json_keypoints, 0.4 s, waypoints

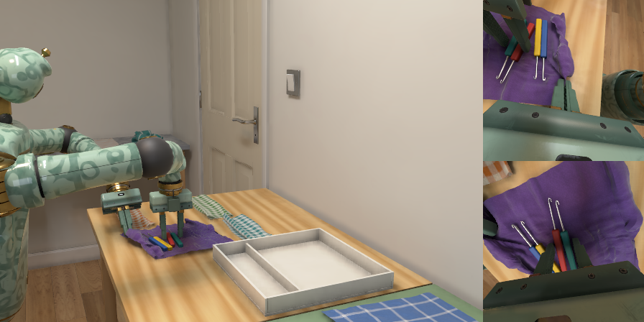R 545 21 19, 0 0 -100, 100 -5 0, 35. L 436 91 20, 4 -67 -74, -100 0 -5, 2. Base. Camera 189 -1307 521, 39 90 -21, 92 -40 -1
{"right": {"points": [545.3, 20.5, 139.3, 517.7, 22.6, 19.3, 572.8, 19.6, 19.2]}, "left": {"points": [430.9, 170.8, 108.7, 424.6, 90.6, 19.0, 446.5, 90.6, 20.1]}, "base": [0.0, 0.0, 0.000]}

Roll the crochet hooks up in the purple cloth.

{"right": {"points": [546.1, 21.7, 137.1, 519.7, 23.1, 17.3, 570.8, 20.9, 17.0]}, "left": {"points": [431.5, 170.3, 108.7, 423.7, 91.1, 18.1, 447.6, 91.1, 19.2]}}
